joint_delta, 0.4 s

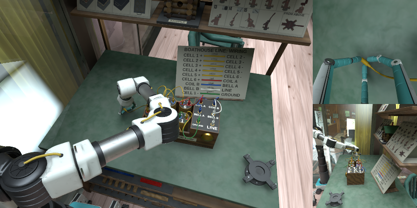R joints 77 52 -101 85 -93 49 -11, 599 -203 14, 24 24 -94, -67 -66 -34, 17, tips 0 -17 199, 12 6 200, -12 6 200. Torso joints 455. Base. Camera -84 -555 992, 60 14 -78, 19 -98 -3

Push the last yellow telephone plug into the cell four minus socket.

R498498499498500499499483t500500500i494499500m507500500
